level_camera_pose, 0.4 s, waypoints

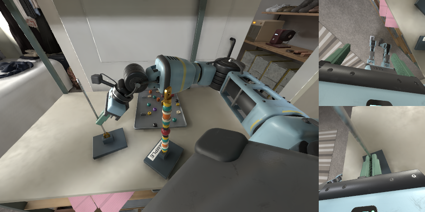R -214 310 284, -68 71 -19, -27 0 96, 4. L -266 172 -63, 0 100 0, 73 0 68, 110. Base. Head -43 40. Camera 459, 0 65 76, 100 0 0
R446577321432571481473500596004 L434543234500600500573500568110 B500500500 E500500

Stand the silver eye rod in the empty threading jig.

R447580321432571481473500596000 E501500
